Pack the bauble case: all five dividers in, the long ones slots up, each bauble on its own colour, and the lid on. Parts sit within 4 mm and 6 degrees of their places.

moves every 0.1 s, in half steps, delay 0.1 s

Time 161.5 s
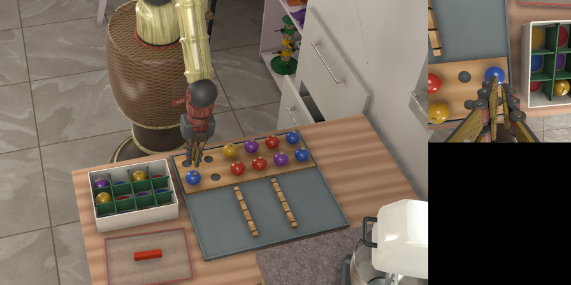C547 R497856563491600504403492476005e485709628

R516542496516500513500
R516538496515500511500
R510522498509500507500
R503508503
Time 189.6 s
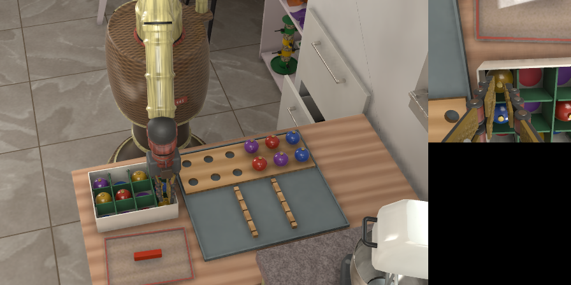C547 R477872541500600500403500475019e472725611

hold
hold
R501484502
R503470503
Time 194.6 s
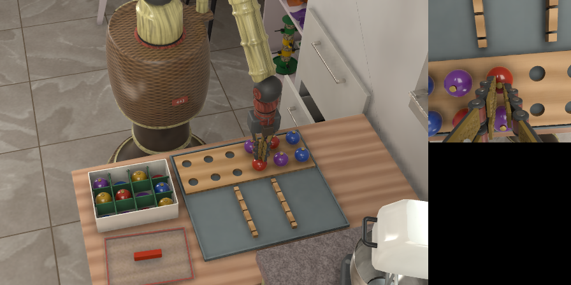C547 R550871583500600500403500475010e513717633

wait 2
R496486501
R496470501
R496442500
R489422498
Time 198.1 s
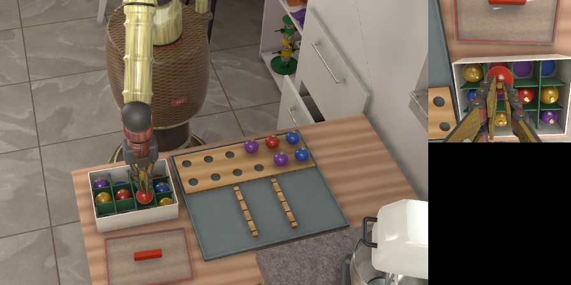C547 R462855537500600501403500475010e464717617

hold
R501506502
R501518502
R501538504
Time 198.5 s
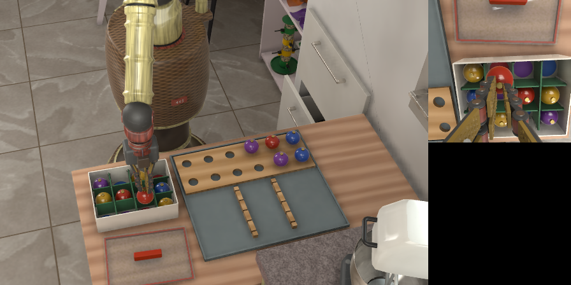C547 R462857537500600501403500475010e464718616

R501552504
R501556504
R501548502
R501534504
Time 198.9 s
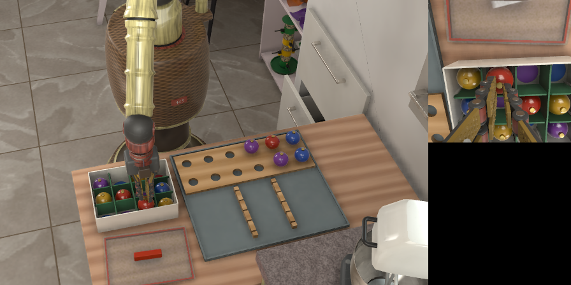C547 R463869537500600501403500475010e464725611

R500520504498500501509
R501506502
hold
R501496502
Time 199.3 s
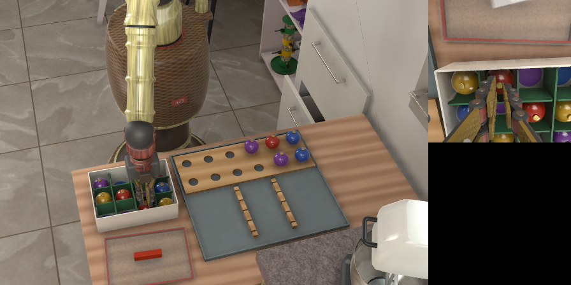C547 R463872537500600500403500475010e464726610

hold
hold
hold
hold
R501484502
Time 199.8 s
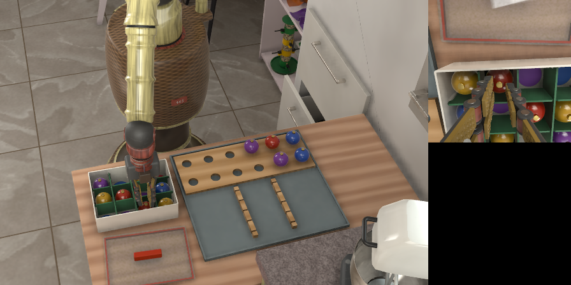C547 R462872537500600500403500475019e464726610

R503470503
R513450512
R529440525
R553446544
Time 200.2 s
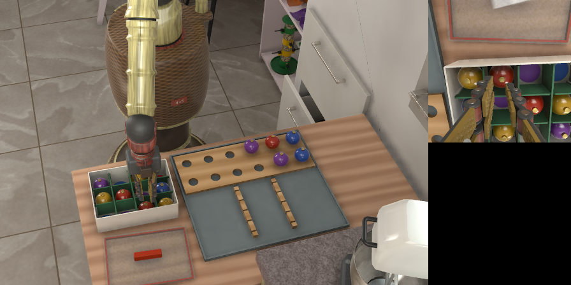C547 R464866538500600500403500475019e465723612

R574466560
R583486567
R585494566
R584498569
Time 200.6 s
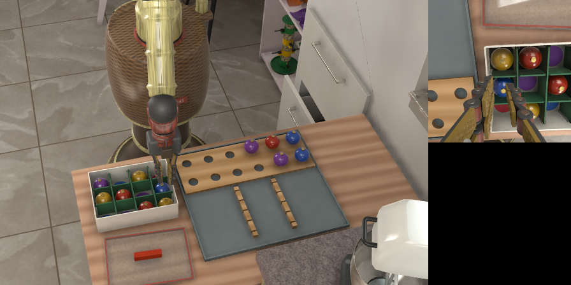C547 R479860550499600500403499475019e472714621

R583498567
R584496569
R584498569
R585496566
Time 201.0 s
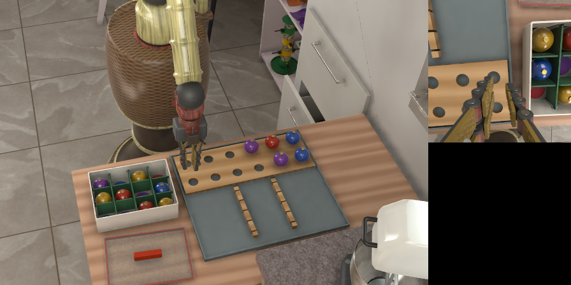C547 R497860564499600500403499475019e481710628

R583498567
R583498567
R583498567
R583496567
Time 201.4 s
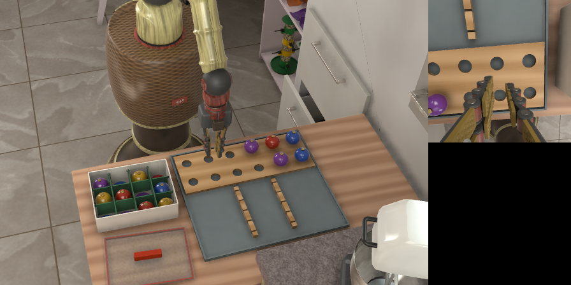C547 R517860580499600500403499475019e493706638

R583496567
R583498567
R581500567
R574506560
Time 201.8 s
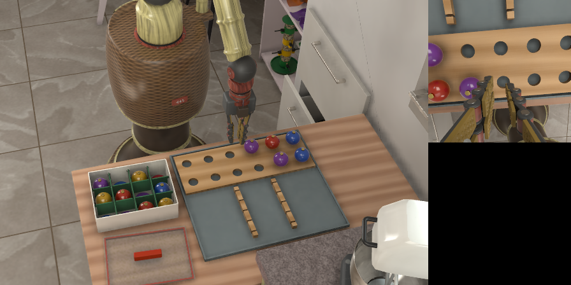C547 R535860594499600500403499475019e502705645

R562514549
R540520532
R519518516
R504510505
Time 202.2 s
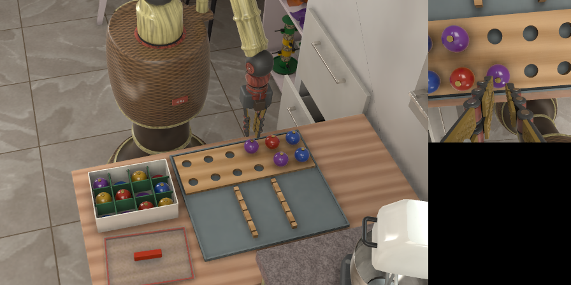C547 R545864601499600500403499475019e508708647

R499502503501500497500
hold
R498496501
hold
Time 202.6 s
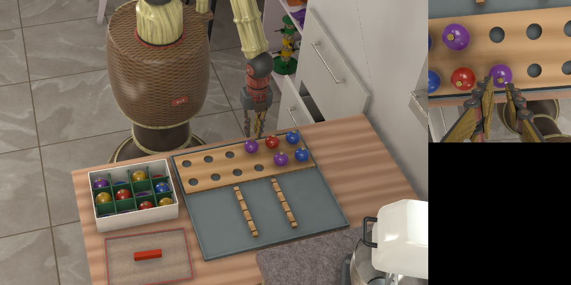C547 R545865602500600500403500475019e508708646

hold
R496496500
hold
R496496500
hold
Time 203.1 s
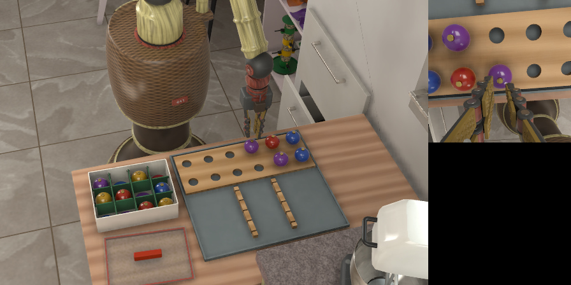C547 R545865601500600500403500475019e508708646

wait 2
R496504501
R496512501
R496520501
R499522503
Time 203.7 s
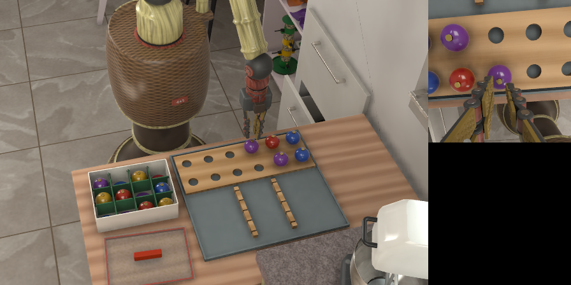C547 R544867601500600500403500475019e509709645

R497520503
R498512501
R498504501
hold
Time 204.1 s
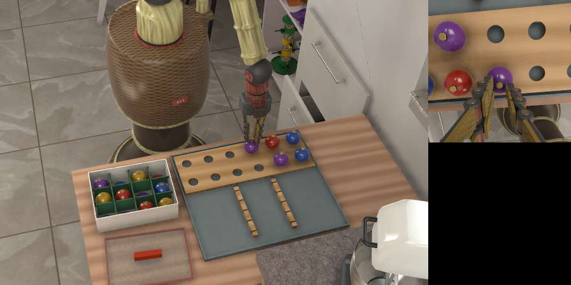C547 R544871601500600500403500475019e510712643

hold
R496498501500500500489
hold
hold
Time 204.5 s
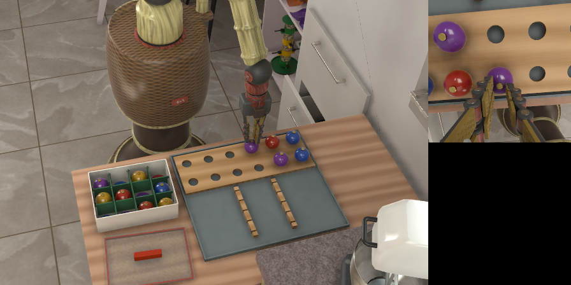C547 R544871601500600500403500475019e510712643

R498498501
hold
hold
hold
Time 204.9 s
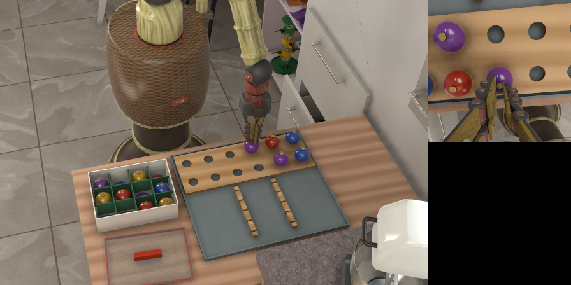C547 R544871601500600500403500475010e510711643

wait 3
R498486501
R496468501
R495436498
R486414492
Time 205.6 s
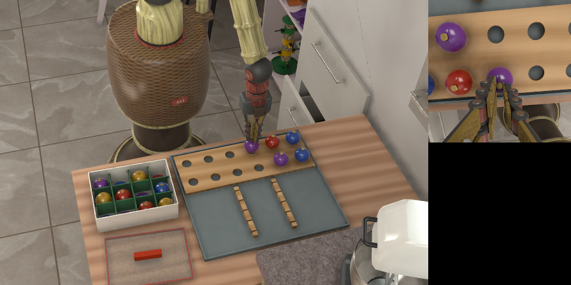C547 R544868601500600501403500475010e509710644

R464412477
R438428460
R418456443
R407482437
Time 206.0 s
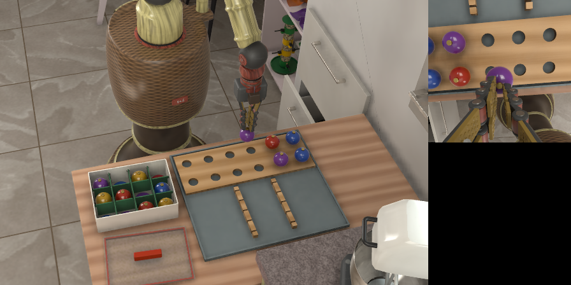C547 R538852597500600500403500475010e499701650

R404494434
R404496434
R404498434
R402498435
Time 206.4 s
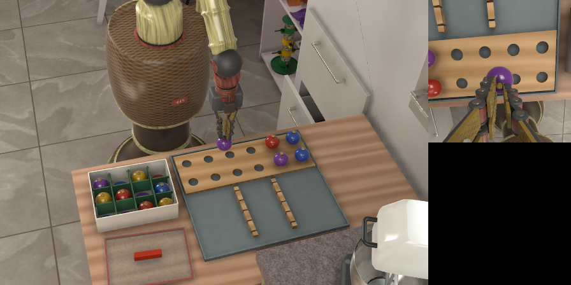C547 R516850582501600501403501476010e488701643

R402498433
R402498433
R402500435
R404498434
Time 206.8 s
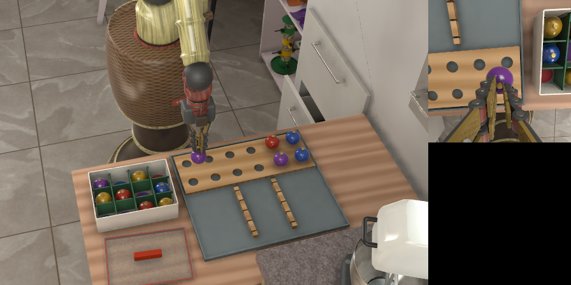C547 R496850568501600501403501476010e479704636

R404498434
R404498434
R404498434
R404498434
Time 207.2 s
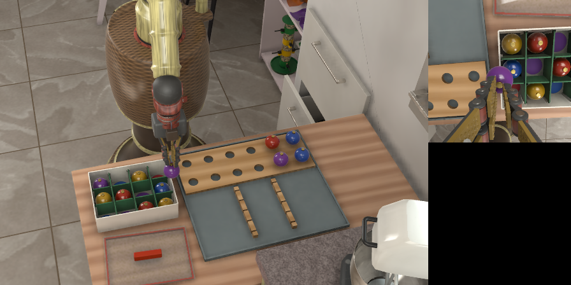C547 R479850555501600501403501476009e472707630

R405500436
R407500437
R413506441
R425516449
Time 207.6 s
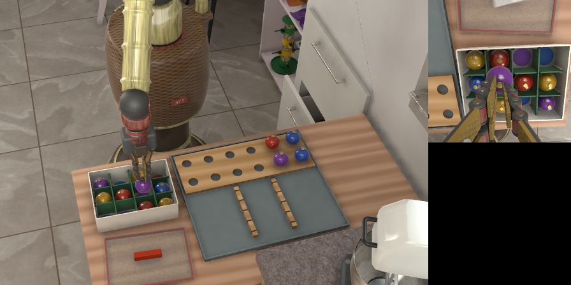C547 R456850539501600501403501476009e460716619

R453522467
R479522484
R495512498
hold
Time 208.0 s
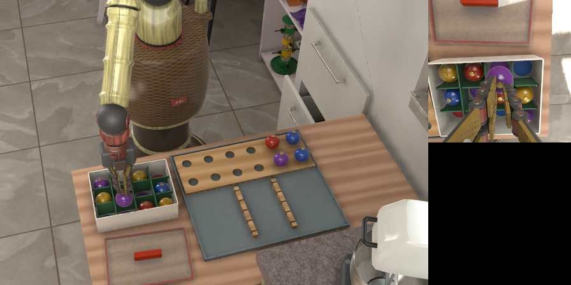C547 R447855533501600501403501476009e457720615

R501496504498500501500
hold
R501500502
R503508501
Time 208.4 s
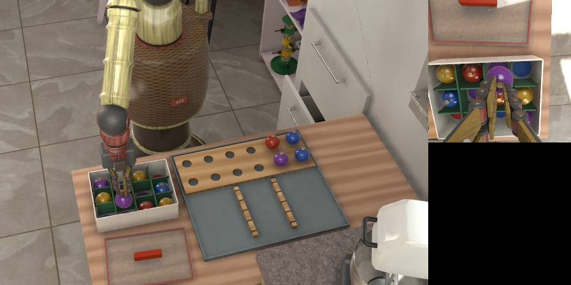C547 R447855533500600501403500475009e457721615

R503518503
R503536503
R503550503
R501556504
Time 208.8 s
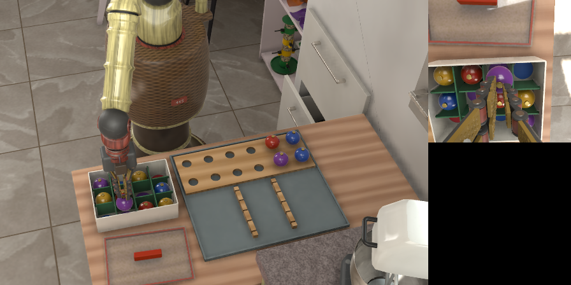C547 R448862533500600501403500475009e456725612

R501550502
R501534502
R501520504498500501510
R501506504
